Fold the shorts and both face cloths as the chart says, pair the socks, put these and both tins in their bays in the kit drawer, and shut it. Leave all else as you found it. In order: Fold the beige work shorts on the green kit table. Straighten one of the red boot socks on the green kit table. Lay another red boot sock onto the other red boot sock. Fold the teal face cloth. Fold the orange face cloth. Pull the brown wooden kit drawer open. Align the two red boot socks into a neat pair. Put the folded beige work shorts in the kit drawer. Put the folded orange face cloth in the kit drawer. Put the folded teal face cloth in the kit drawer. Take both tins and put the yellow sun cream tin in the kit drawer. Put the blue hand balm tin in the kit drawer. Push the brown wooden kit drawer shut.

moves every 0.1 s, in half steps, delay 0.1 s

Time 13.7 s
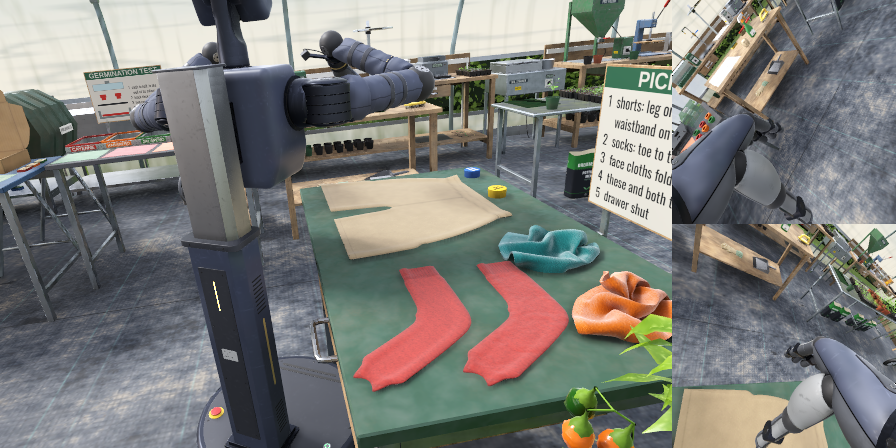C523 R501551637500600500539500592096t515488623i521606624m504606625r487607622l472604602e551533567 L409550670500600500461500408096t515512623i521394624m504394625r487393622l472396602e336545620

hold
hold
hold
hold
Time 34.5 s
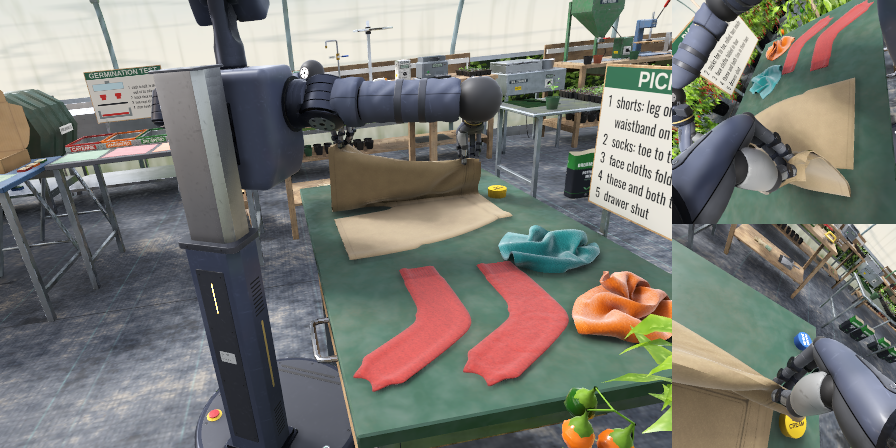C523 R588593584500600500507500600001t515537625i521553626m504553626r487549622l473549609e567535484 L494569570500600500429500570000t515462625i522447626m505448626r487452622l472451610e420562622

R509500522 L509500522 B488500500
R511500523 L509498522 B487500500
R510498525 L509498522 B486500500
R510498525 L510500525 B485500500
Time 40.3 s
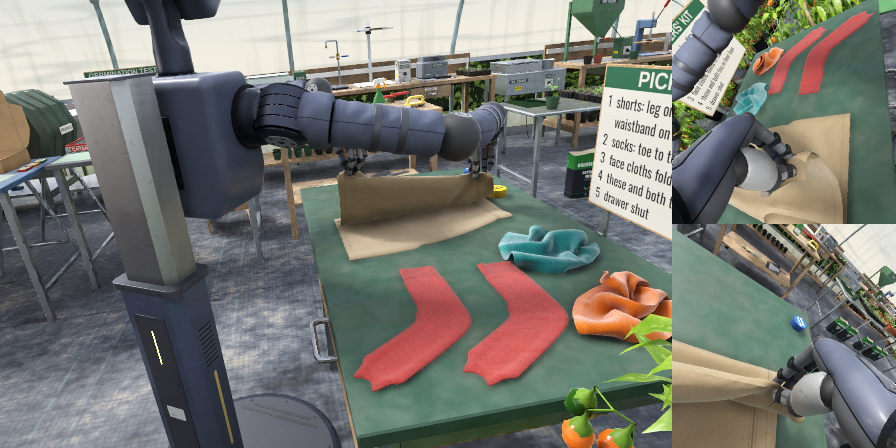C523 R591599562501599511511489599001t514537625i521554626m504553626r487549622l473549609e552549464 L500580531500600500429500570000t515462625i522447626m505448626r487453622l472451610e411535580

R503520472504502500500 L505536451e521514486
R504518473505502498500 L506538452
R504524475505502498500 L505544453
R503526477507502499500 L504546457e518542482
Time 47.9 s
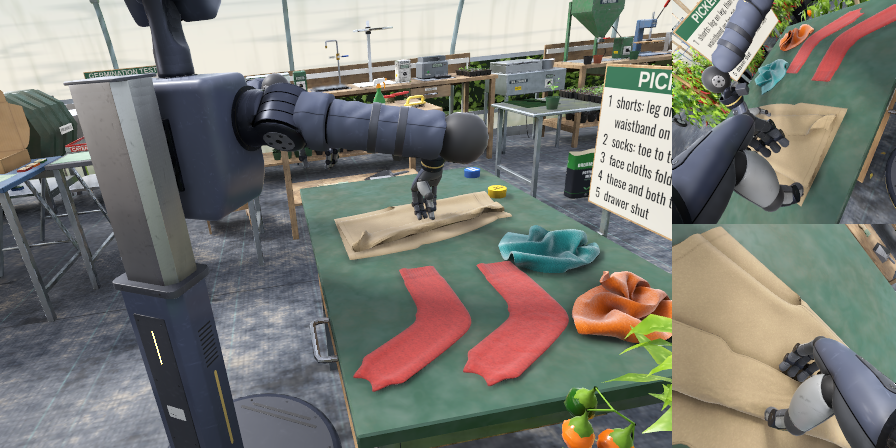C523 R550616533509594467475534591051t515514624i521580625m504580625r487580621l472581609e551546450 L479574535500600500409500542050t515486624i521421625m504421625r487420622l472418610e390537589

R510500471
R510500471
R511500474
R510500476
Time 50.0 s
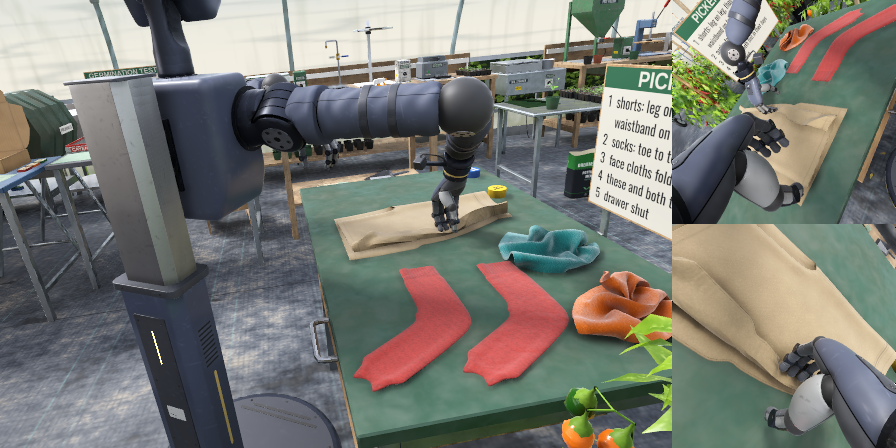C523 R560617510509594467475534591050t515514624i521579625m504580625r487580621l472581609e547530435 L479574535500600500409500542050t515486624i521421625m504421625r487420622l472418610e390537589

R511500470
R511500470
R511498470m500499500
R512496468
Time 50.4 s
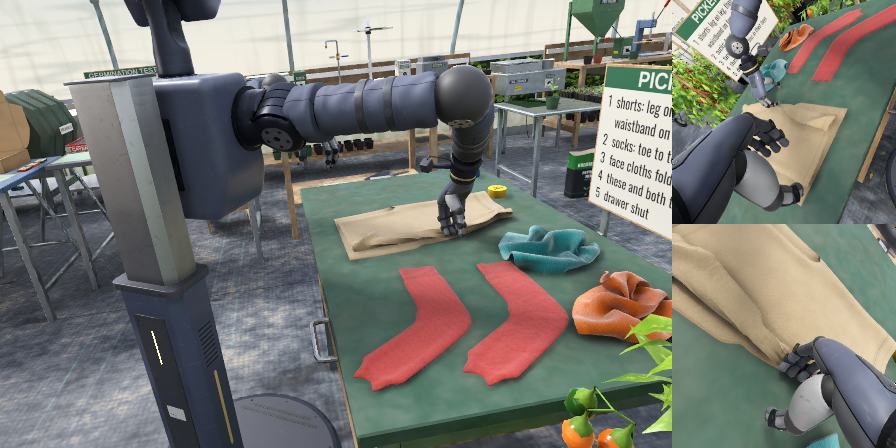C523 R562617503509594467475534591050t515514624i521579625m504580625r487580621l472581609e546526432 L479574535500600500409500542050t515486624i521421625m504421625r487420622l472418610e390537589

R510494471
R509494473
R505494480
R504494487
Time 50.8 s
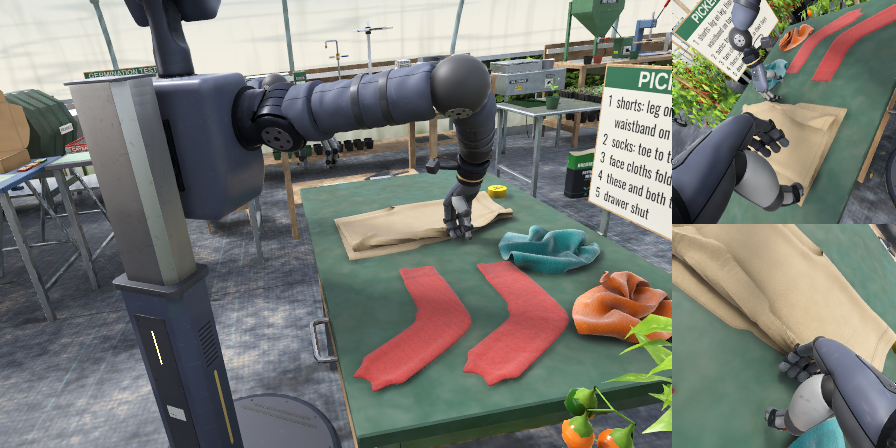C523 R564615497509594467475534591050t515514624i521579625m504579625r487580621l472581609e544521429 L479574535500600500409500542050t515486624i521421625m504421625r487420622l472418610e390537589

hold
R501500498
hold
hold
R496496498500502500500e496502494 L504508504500494500500
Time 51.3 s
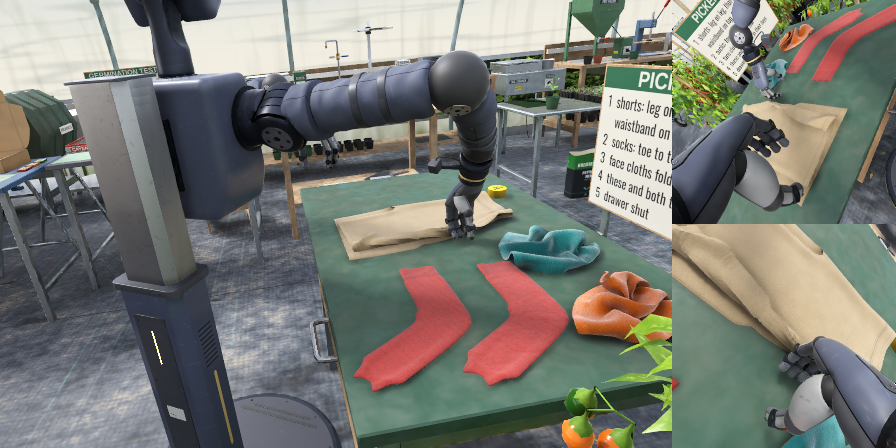C523 R565615496509594467475534591050t515514624i521579625m504579625r487580621l472581609e543520428 L479574535500600500409500542050t515486624i521421625m504421625r487420622l472418610e390537589

R493490496 L510518507500488500500
R488484496500504500500 L517528511500484500500
R484480496500504500500 L524536514500478500500
R478480496500504500500 L527542518500474500500
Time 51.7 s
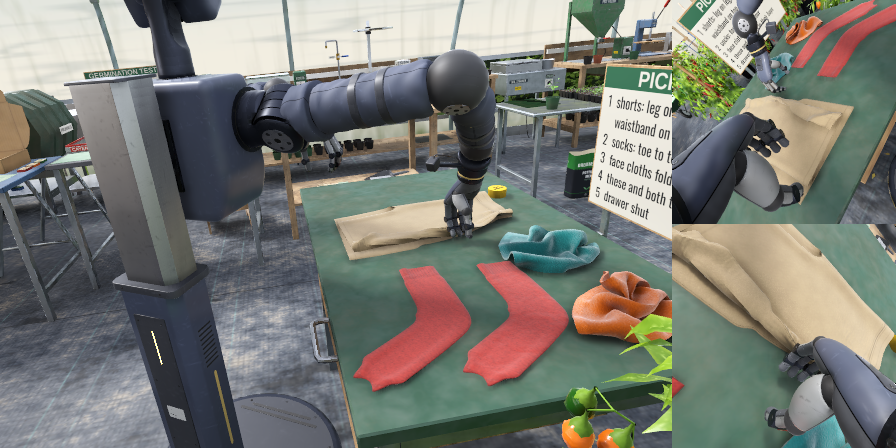C523 R563613495509594467476534591050t515514624i521579625m504579625r487580621l472581609e542519427 L481578537500600500406500535050t515486624i521421625m504421625r487420622l472418610e391539589

R474480494500506500500 L527544518500472500500
R470484494500506500500 L526544515500472500500e518518491
R467486495500506500500 L526544515500472500500e518516491
R465490494499506502500 L524542514501474498500
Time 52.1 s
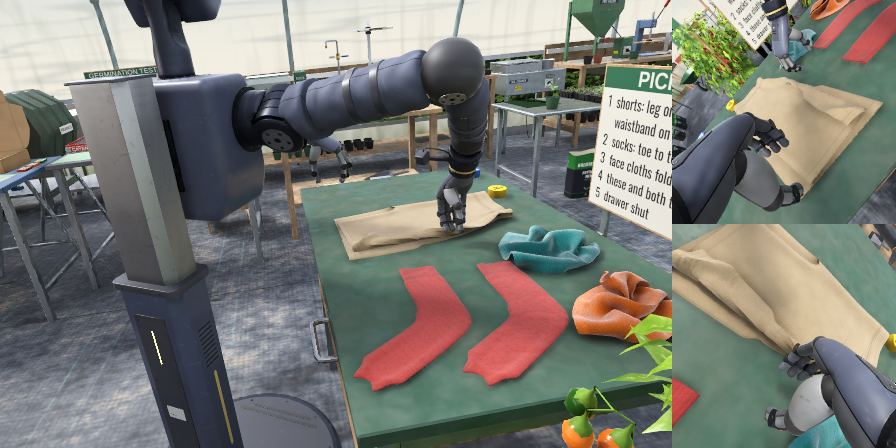C523 R558609494508594467480534592050t515514624i521579625m504579625r487580621l472581609e539514424 L487587541500600500401500514050t515486624i521421625m504421625r487420622l472418610e395543587

R462494496499504502500 L524540514501474498500
R454498497500502500500 L525536513500476500500
R444500496 L525536513502480501500
R433502495 L525532513502482501500
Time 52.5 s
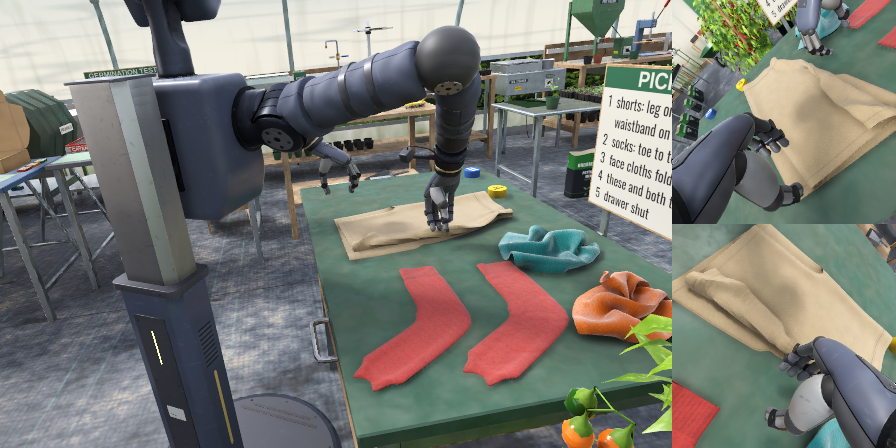C523 R549607493506594466483534592050t515514624i521579625m504579625r487580621l472581609e537511423 L493596544500600500400500495050t515486624i521421625m504421625r487420622l472418610e399548585

R428502497 L525532513500480500500
R425504498e496496498 L526532511501480498500
R425504498e499502497 L523532512501482498500
R430504496 L521530511500482500500e516532481
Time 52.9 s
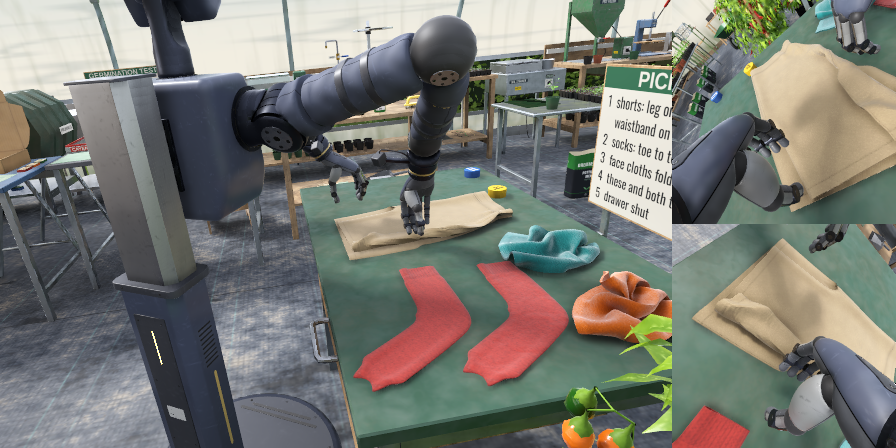C523 R533608492506594466483534592050t515514624i521579625m504579625r487580621l472581609e536508422 L498604547500600500402500480050t515486624i521421625m504421625r487420622l472418610e404553582

R436506497 L518532509500480500500e513544478
R449508499 L512534504500480500500e511542479
R464510500 L507536504500482500500
R478524500 L504538502501490498500
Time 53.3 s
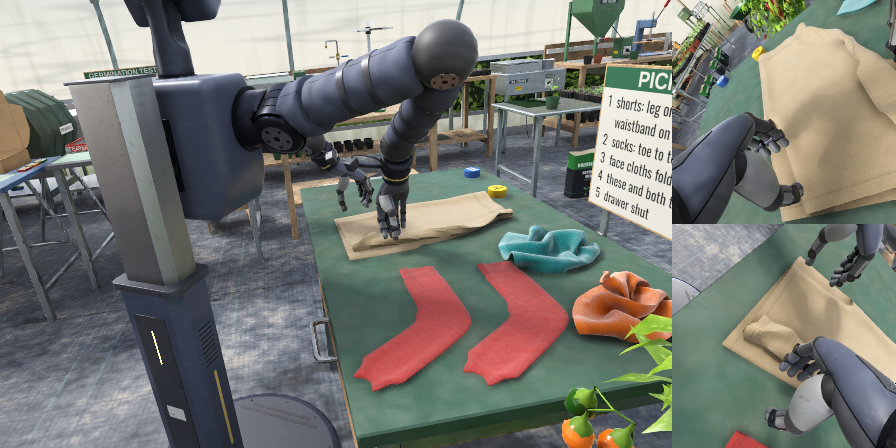C523 R520609491507594467483534592050t515514624i521579625m504579625r487580621l472581609e537509422 L502611548500600500406500466050t515486624i521421625m504421625r487420622l472418609e407561577

R488536501 L500536500e496532487
R495538502 L500530500e494534486
R499532502 L500522500500500500500e495528488
R500518500 Le499516493
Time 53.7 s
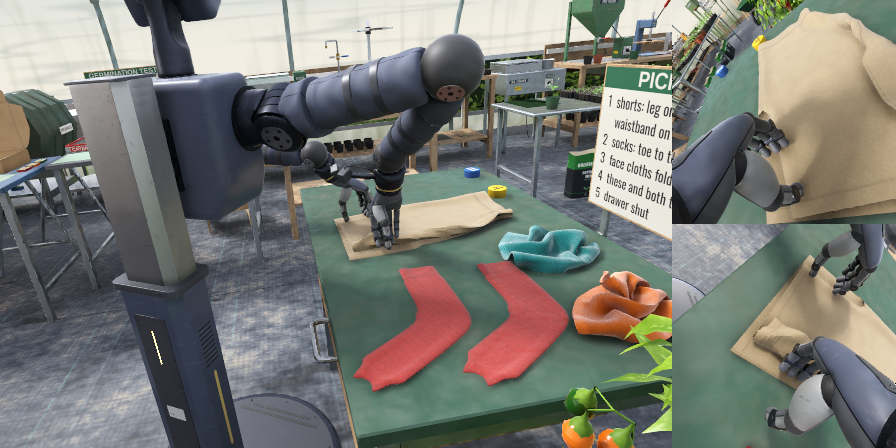C523 R517616492506594466483534592050t515514624i521579625m504579625r487580621l472581609e540515425 L503619549500600500408500462050t515486624i521421625m504421625r487420622l472418609e406567574

hold
Rm500501500 L498500499
Ri500501500
R500500500
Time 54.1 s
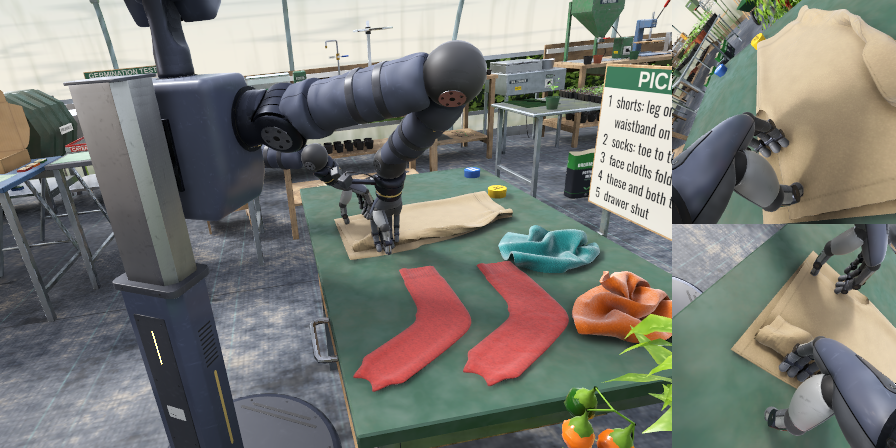C523 R517618492506594467483534592050t515514624i521579625m504579625r487580621l472581609e541516426 L503620549500600500408500462050t515486624i521421625m504421625r487420622l472418609e406569573

R500502500
R500504500 L499500502
L498500504
Ri501501501m500501501 L498500508
L497500514
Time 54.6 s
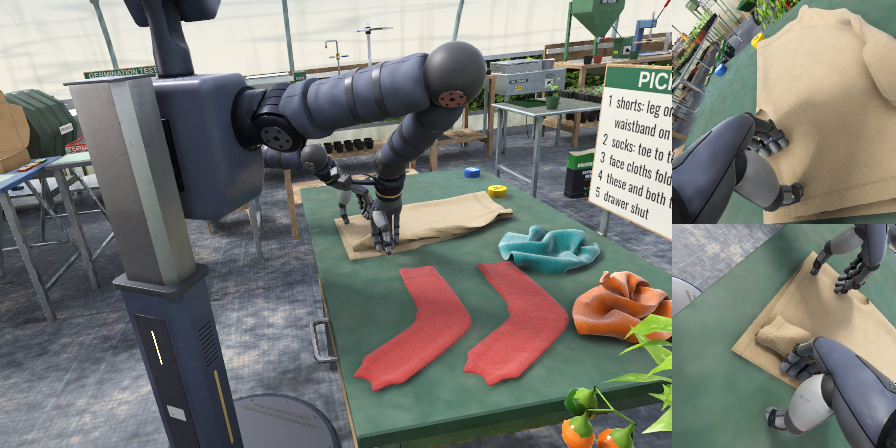C523 R517619492506594467483534593050t515514624i521579625m504579625r487580621l472581609e541517426 L502620549500600500408500462050t515486624i521421625m504420625r487420622l472418610e406569573

Ri501502501 L496500518
L496500518
L495500520
L494500521
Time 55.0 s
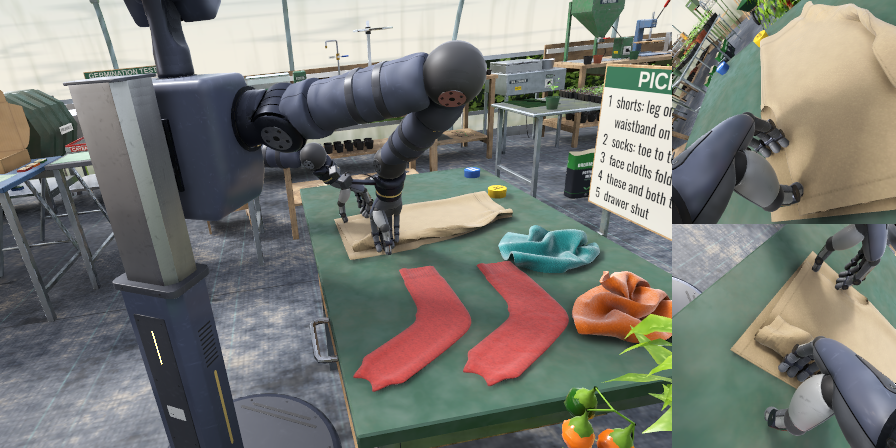C523 R517618492506594467483533593049t515514624i521578626m504579626r487580621l472581609e541516426 L502620553500600500408500462050t515486624i521421625m504420625r487420622l472418610e404569575

Ri500503500 L496500522
L496500521
Rm500502500 L496500516
L496500512
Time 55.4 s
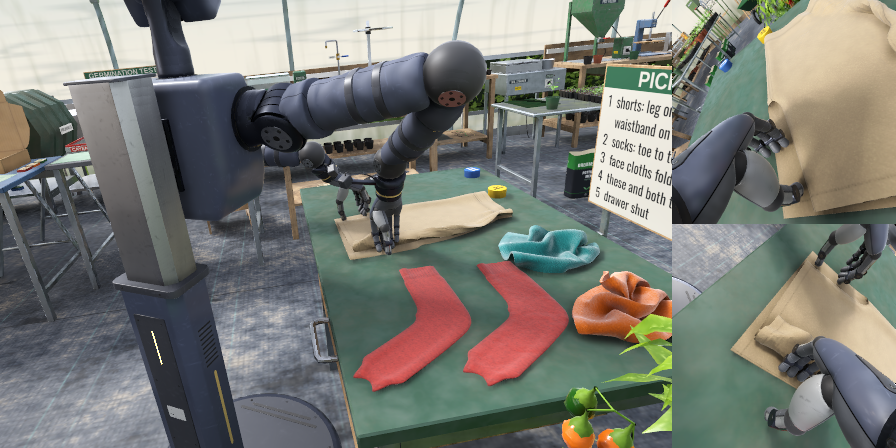C523 R517618492506594467483533593050t515514624i521578626m504579626r487580621l472581609e541516426 L500620557500600500408500462050t515486624i521421625m504420625r487420622l472418609e402569576

Ri501504500 L497500510
hold
hold
hold
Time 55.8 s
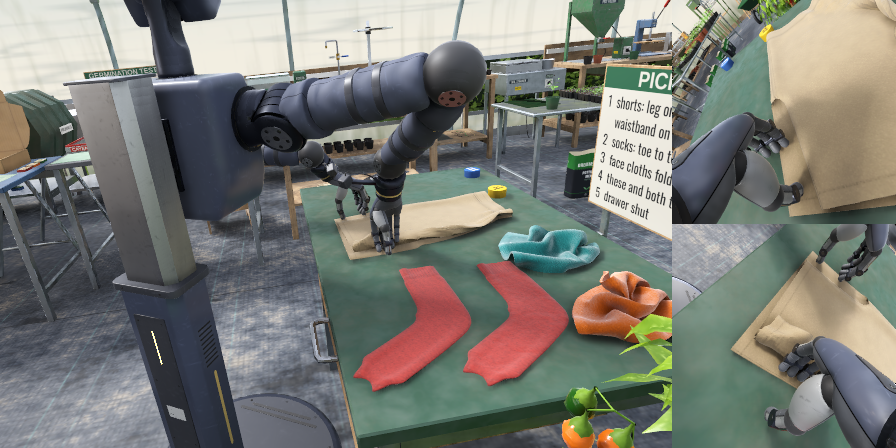C523 R517618492506594467483534593050t515514624i521579625m504579625r487580621l472581609e541516426 L500620559500600500408500462050t515486624i521421625m504420625r487420622l472418609e401568577

R506496496502500501500i500504500 L500486500500502500500
R513486491504500502500 L497472501500506500500
R523474489508500502500 L496458504500508500500
R527466491513500502500i500498500m500499500 L495448506500510500500e496466518
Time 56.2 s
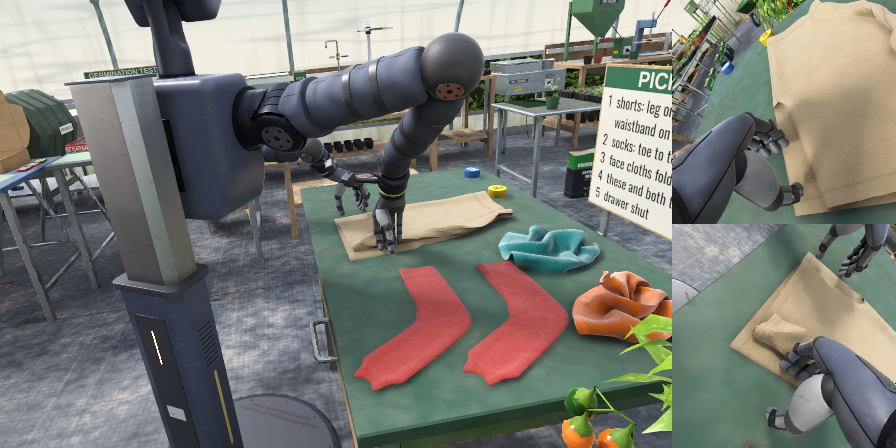C523 R519616491505595469482531593052t515514624i521582625m504581626r487580621l472581609e539513425 L500616559500600500407500464050t515486624i521421625m504420625r487420622l472418609e400567578

R524468492514500503500i500497500 L492442507500514500500e494458521
R521474497514500503500 L492442507500514500500
R514484512511500501500 L493446510500514500500
R509494527506498501500 L490450515500516500500
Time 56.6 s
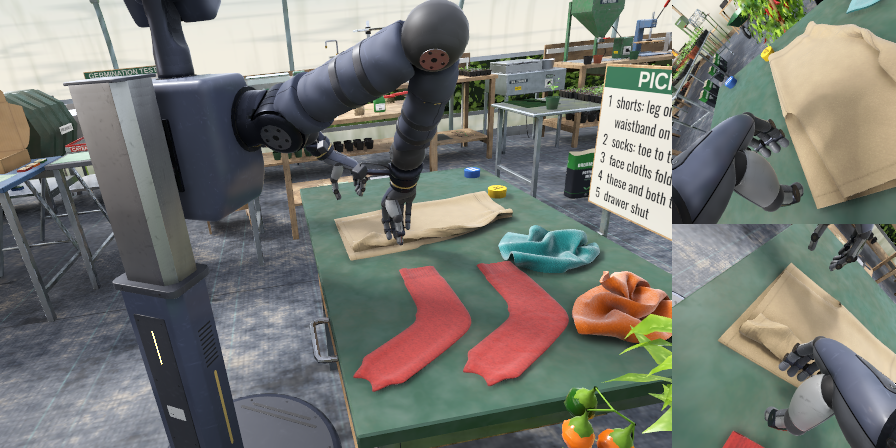C523 R524610490504598479482521596051t515514624i521580625m504580626r487580621l472581609e533502421 L498604561500600500404501474050t515486624i521421625m504420625r487420622l472418609e399559582

R504498547504498502500 L489454517500516500500
R503498562504498502500 L488458519500516500500
R503498575504498500500 L486460520499516502500
R502498581504498500500 L485460521499516502500
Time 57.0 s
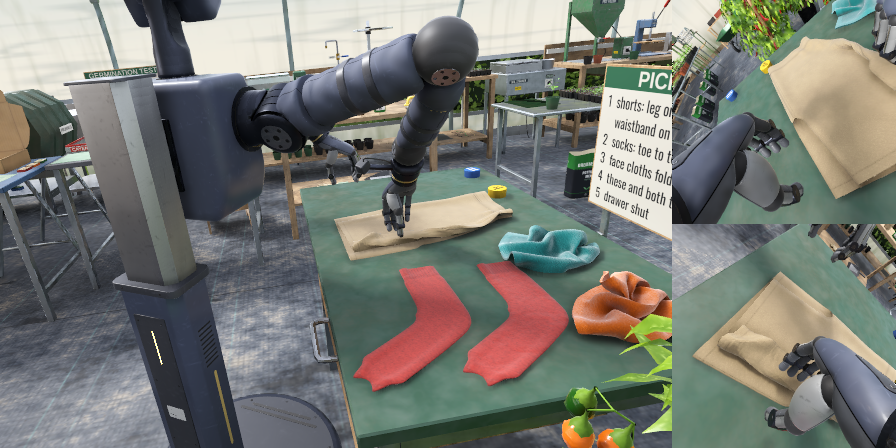C523 R525610501503598483480518596051t515514624i521580625m504580626r487580621l472581609e537508424 L496594564500600501401500486050t515486624i521421625m504420625r487420622l472418609e395553585

R501498583504498500500 L485462521500516500500
R501498579504498500500 L486462520498516499500
R495498572504498500500 L484462519498514499500
R488500563506498501500 L484462519499514497500
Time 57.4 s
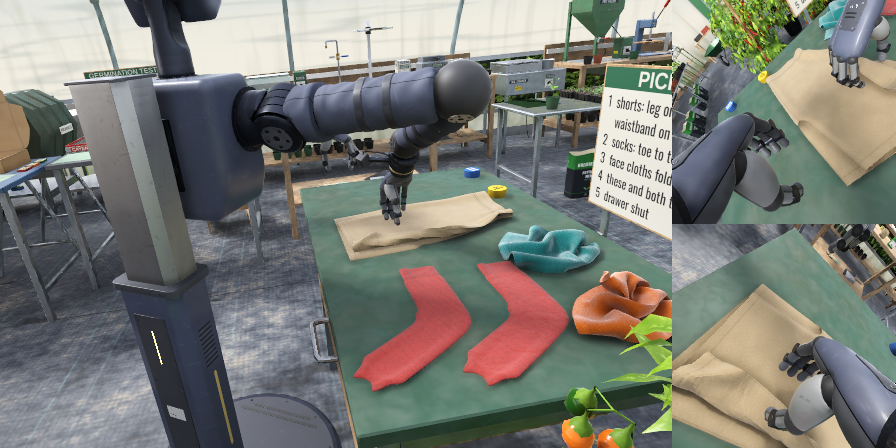C523 R525609519503599486479515597051t515514624i521580625m504580626r487580621l472581609e545524431 L492585569500600500400500498050t515486624i521421625m504420625r487420622l472418609e391549587

R474500561506498501500 L485462517500516496500
R461502561506498501500 L483462516500514496500
R452504561506498501500 L483464516500514496500
R446504558504498500500 L483464516500514496500e479484507
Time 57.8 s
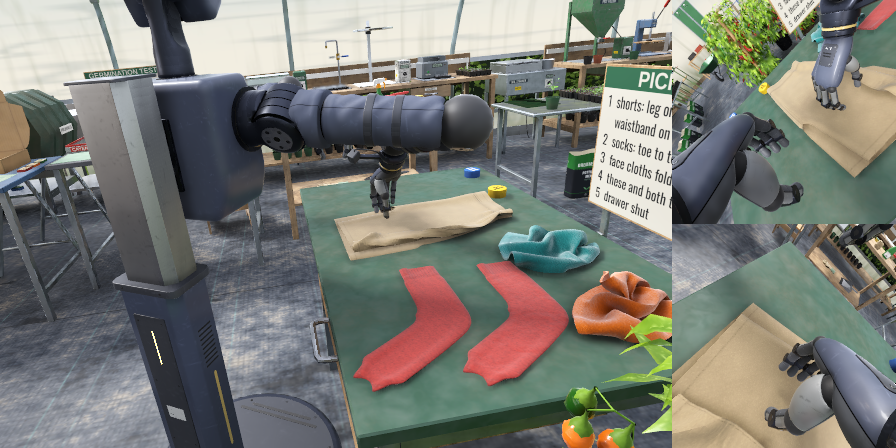C523 R518610533502599490477510597051t515514624i521580625m504580626r487580621l472581609e549538440 L489577573504600500400504509050t515486624i521421625m504420625r487420622l472418609e387546589

R445506553504498500500 L486462515498514495500
R448508546506498501500 L487460516498514495500
R458508535506498501500 L490460520500516496500
R470510525504498500500 L495456520500516496500
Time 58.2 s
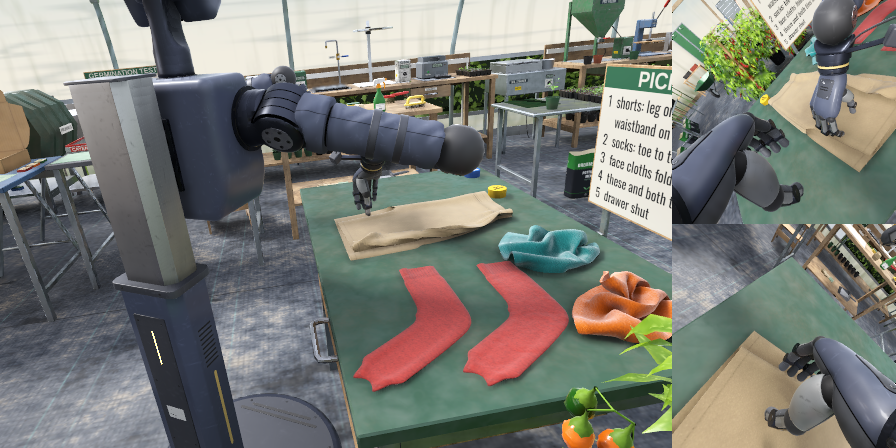C523 R507611544502600493476507597051t515514624i521580625m504580626r487580621l472581609e550552452 L486568576508600499402508520050t515486624i521421625m504420625r487420622l472418609e383543590

R478516518 L497452523496516494500
R486522511502500501500e496516516 L498448526497518492500
R492526507e497510510 L497448528497518492500
R493528505 L499450524497516492500
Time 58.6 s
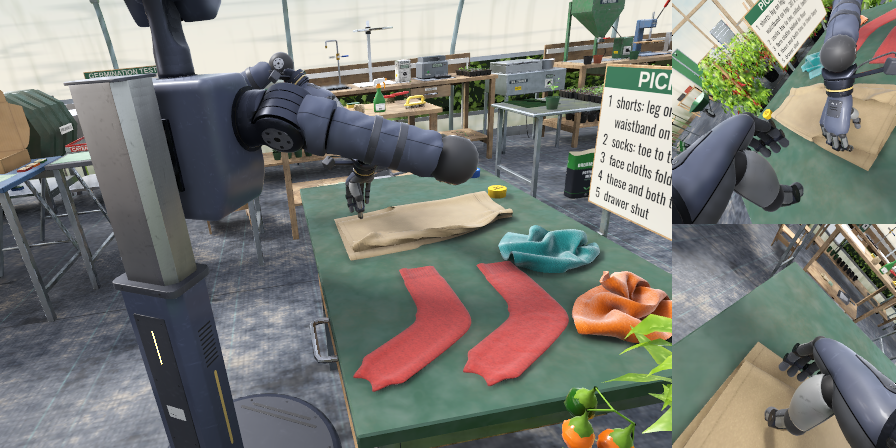C523 R503615548501600495475505597051t515514624i521580625m504580626r487580621l472581609e549558458 L486557582512599496406513533050t515486624i521421625m504420625r487420622l472418609e384541591

R496526503 L499460520496514494500
R499518502 L499470515497510496500
R500508500 L500484509
R498502499
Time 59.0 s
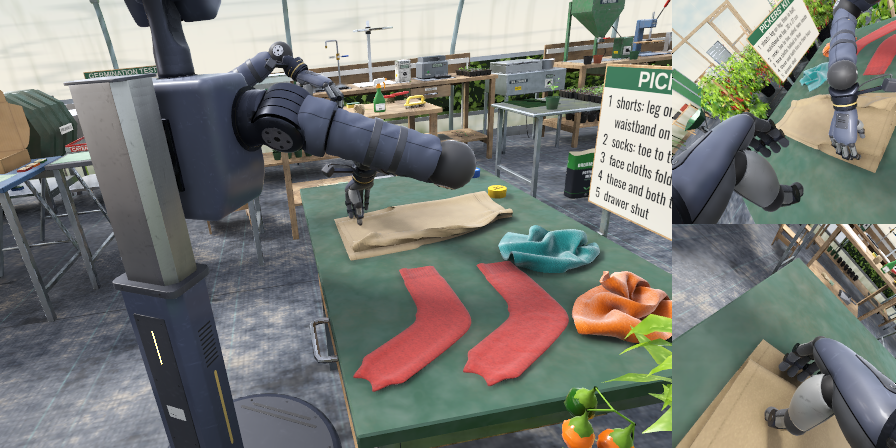C523 R502620549501600495475505597051t515514624i521580625m504580626r487580621l472581609e548561459 L486549586516598492410518541050t515486624i521421625m504420625r487420622l472418609e386538590

hold
hold
R500500500502500501500
R500502500504500502500
hold
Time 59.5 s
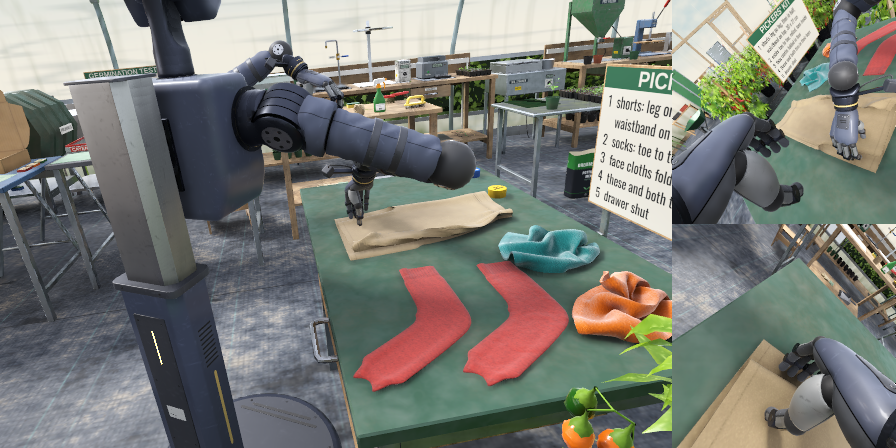C523 R502620549501600496475504597051t515514624i521580625m504580626r487580621l472581609e548561459 L486549586516598493410517541050t515486624i521421625m504420625r487420622l472418609e386538590

R501500498503500499500
hold
R500500500500500500500
hold
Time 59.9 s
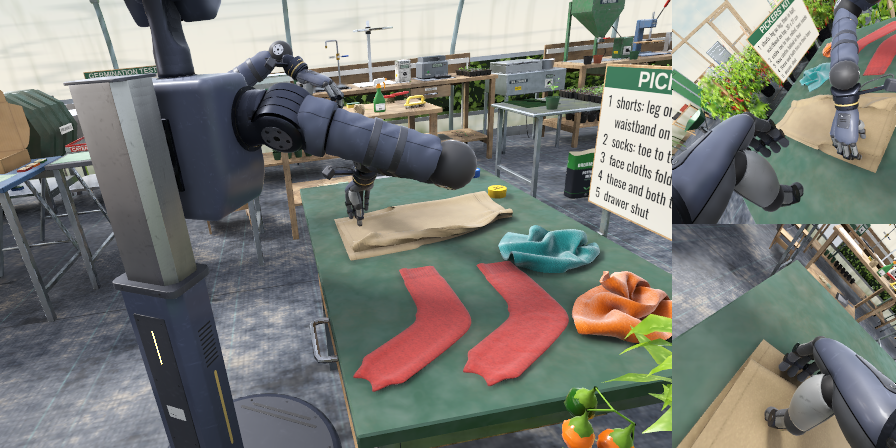C523 R502620549501600498475502597050t515514624i521580625m504580626r487580621l472581609e548561458 L486549586516598493410517541050t515486624i521421625m504420625r487420622l472418609e386538590

Rt500504500i500496500m500495500r500496500l500496500
R501500498t500505500i500495500r500495500l500495500
R501500494i500495500m500495500r500495500l500495500
R502500492t500504500i500495500m500494500r500495500l500495500
R501500494t500504500i500495500m500494500r500495500l500495500
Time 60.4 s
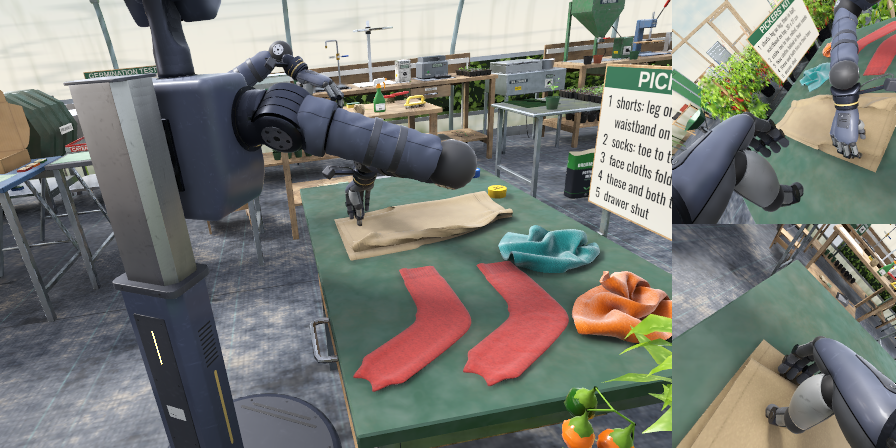C523 R502620548501600498475503597042t515518624i521575625m504575626r487575621l472577609e548560457 L486549586516598493410517541050t515486624i521421625m504420625r487420622l472418609e386538590

R501500494t500504500i500495500m500494500r500496500l500495500
R501500494t500504500i500495500m500494500r500496500l500495500
R501500494t500504500i500495500m500494500r500496500l500495500
R501500494t500504500i500495500m500494500r500496500l501495500
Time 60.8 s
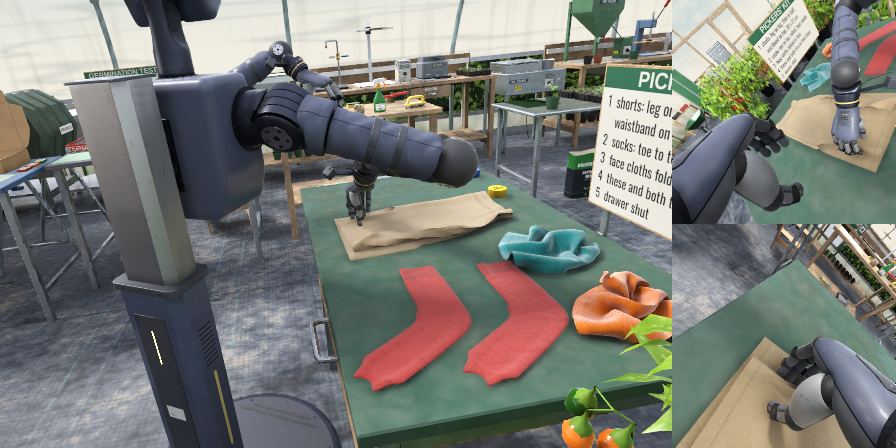C523 R502620547501600498475503597031t515523624i521569625m504568626r487570621l472570609e548559456 L486549586516598493410517541050t515486624i521421625m504420625r487420622l472418609e386538590

R502500492t500504500i500495500m500494500r500496500l501495500
R502500492t500504500i500495500m500494499r500496500l500495500
R501500494t500504500i500495500m500494499r500496500l500495500
R501500494t500505500i500495500m500494500r500496500l500495500
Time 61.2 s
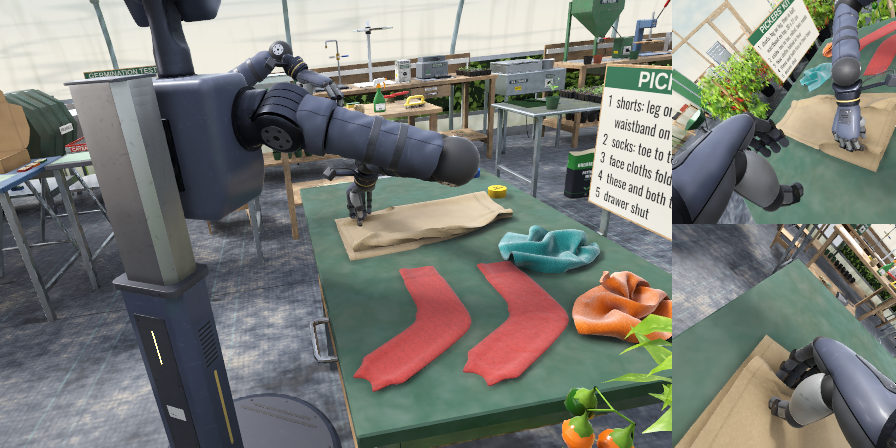C523 R503620545501600498475503597019t515527624i521563625m504560626r487564621l473564609e549558454 L486549586516598493410517541050t515486624i521421625m504420625r487420622l472418609e386538590

R501500494t500505500i500495500m500495500r500496500l500495500
R501500494t500505500i500494500m500495500r500496500l500495500
R501500494t500505500i500494500m500494500r500495500l500495500
R501500494t500506500i500493500m500494500r500495500l500495500
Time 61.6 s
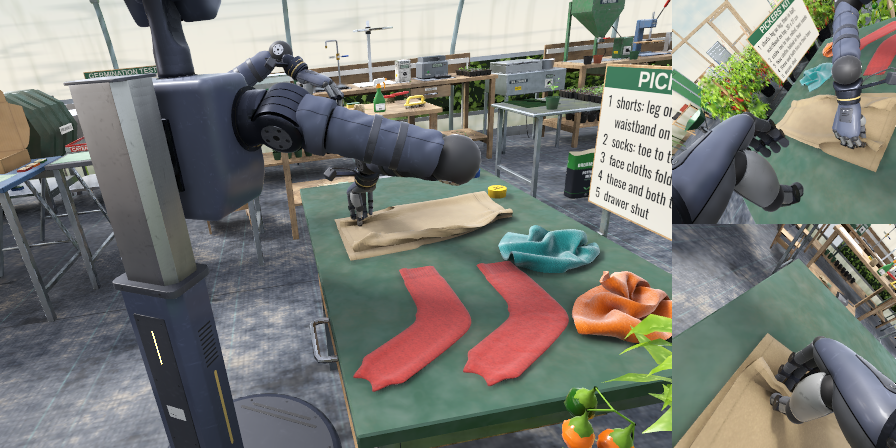C523 R503620544501600498475502597009t515532625i521557626m504555626r487559621l472558609e549557453 L486549586516598493410517541050t515486624i521421625m504420625r487420622l472418609e386538590

Rt500507500i500493499m500493499r500495500l500495500
R501500498t500504499i500492498r500495500l500495500
Rt502519494i499489496m501491496r500492500
Rt504535485i497482492m502487493
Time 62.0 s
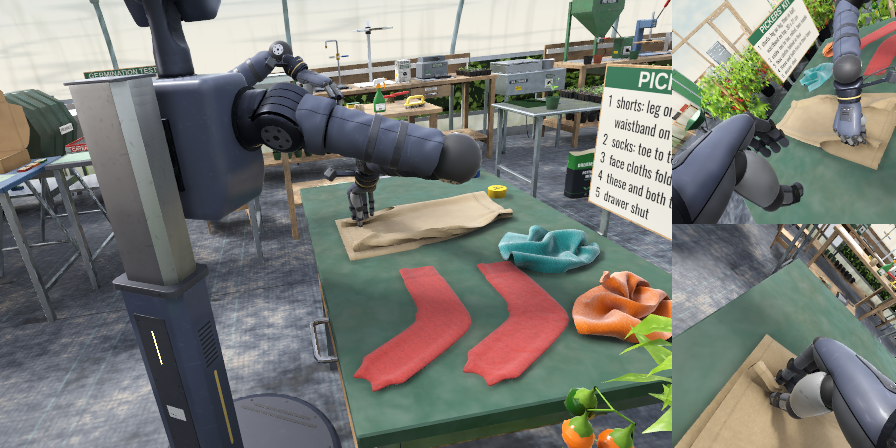C523 R503620543501600498475503597004t515532626i522552626m503552627r487554622l472551609e549556453 L486549586516598493410517541050t515486624i521421625m504420625r487420622l472418609e386538590

Rt505543477i497478489m502485491
hold
Rm499485492
Rt504541478
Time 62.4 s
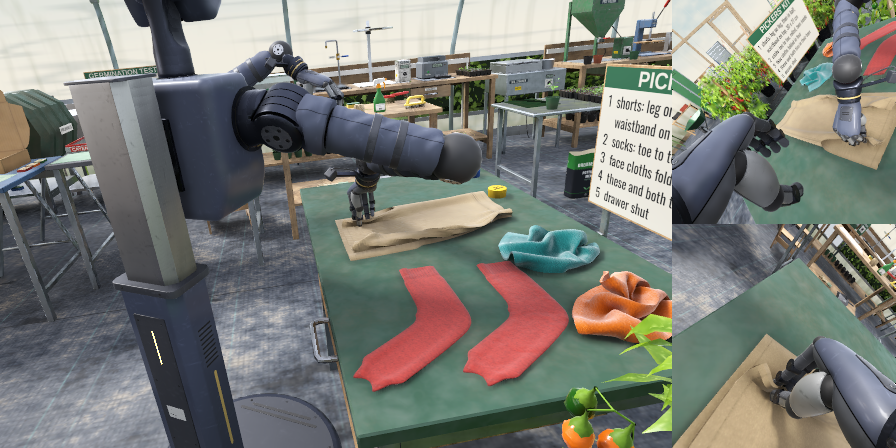C523 R503620543501600497475503597000t516536625i522550625m504550626r487548622l472550609e549556453 L486549586516598493410517541050t515486624i521421625m504420625r487420622l472418609e386538590

hold
hold
R500492500
R500484500
R500476500
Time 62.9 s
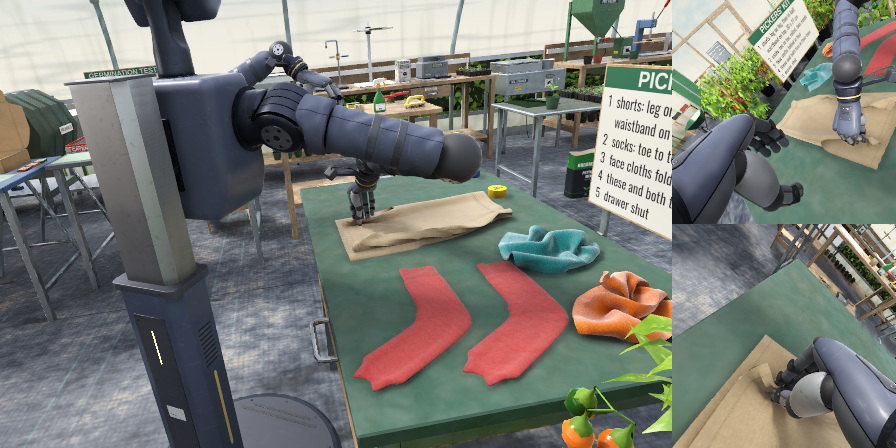C523 R503619543501600498475503597000t516536625i521550626m503549626r487548622l472550609e549556453 L486549586516598493410517541050t515486624i521421625m504420625r487420622l472418609e386538590

R499472502
R499472502
R498478504
R495484515
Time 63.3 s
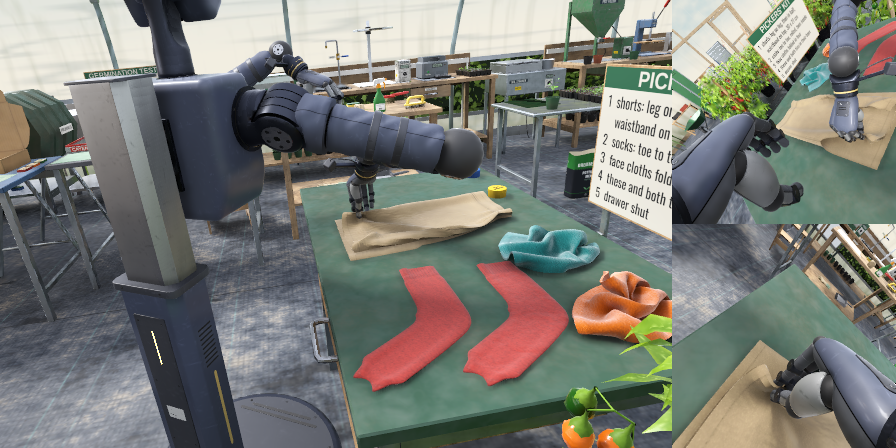C523 R503613543501600497475503597000t516536625i521550626m503549626r487548622l472549609e549554452 L486549586516598493410517541050t515486624i521421625m504420625r487420622l472418609e386538590

R491488527
R491494531
R491498531
R492504525
